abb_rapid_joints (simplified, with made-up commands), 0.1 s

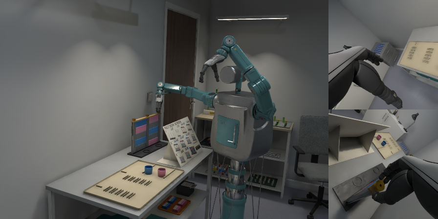R joints 78 102 -68 56 128 -97 -89, 253 -672 284, 1 0 -100, 67 74 1, 36, tips 15 21 124, 22 72 126, 4 73 125. L joints 131 26 -62 70 79 -115 42, 478 183 624, 0 0 -100, -100 0 0, 96, tips 15 12 123, 21 -106 124, 4 -106 125. Torso joints 349. Base. Camera 1537 1370 750, -54 -82 -18, -84 54 4
T_ROB_R: MoveAbsJ [78.5,102.3,-68.4,55.8,127.7,-96.8,-89.1], v10, fine, tool0;
T_ROB_R: g_MoveTo 36.3;
T_ROB_R: Set_thumb [15.0,21.3,124.3];
T_ROB_R: Set_index [21.6,72.2,125.6];
T_ROB_R: Set_middle [3.6,72.9,125.0];
T_ROB_L: MoveAbsJ [131.3,25.7,-62.5,70.3,79.3,-115.1,42.0], v10, fine, tool0;
T_ROB_L: g_MoveTo 96.0;
T_ROB_L: Set_thumb [15.2,12.0,123.1];
T_ROB_L: Set_index [21.2,-105.7,124.2];
T_ROB_L: Set_middle [4.1,-106.2,125.3];
Set_torso [348.6];
Set_base [0.0,0.0,0.0];

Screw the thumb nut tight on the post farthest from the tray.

T_ROB_R: MoveAbsJ [77.8,97.2,-64.6,48.8,123.3,-105.2,-97.7], v300, fine, tool0;
T_ROB_R: g_MoveTo 37.1;
T_ROB_R: Set_thumb [15.2,21.1,124.3];
T_ROB_R: Set_index [21.6,72.3,125.6];
T_ROB_R: Set_middle [3.6,73.0,125.0];
T_ROB_L: MoveAbsJ [131.3,25.7,-62.5,70.4,79.3,-115.1,42.1], v10, fine, tool0;
Set_base [0.0,0.1,0.0];
